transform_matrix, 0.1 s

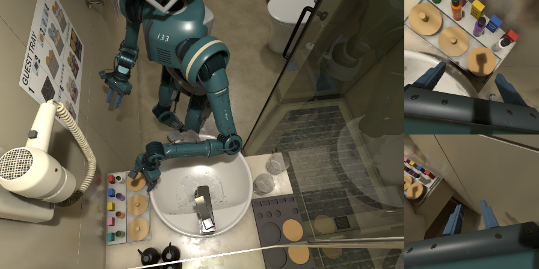R 369 -42 982, 66 14 -74, 20 -98 0, 35. L 456 305 911, 41 -6 -91, -12 -99 1, 102. Base. Camera 458 640 1912, -29 -30 -91, -76 64 3
right matrix: 0.722 0.202 0.662 0.369 0.146 -0.979 0.140 -0.042 0.676 -0.004 -0.737 0.982; gripper: 0.035
left matrix: 0.903 -0.120 0.413 0.456 -0.106 -0.993 -0.055 0.305 0.416 0.006 -0.909 0.911; gripper: 0.102
base: 0.000 0.000 0.000

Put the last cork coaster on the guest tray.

right matrix: 0.722 0.203 0.662 0.369 0.146 -0.979 0.141 -0.041 0.677 -0.005 -0.736 0.982
left matrix: 0.891 -0.223 0.397 0.486 -0.200 -0.975 -0.098 0.275 0.409 0.008 -0.913 0.886
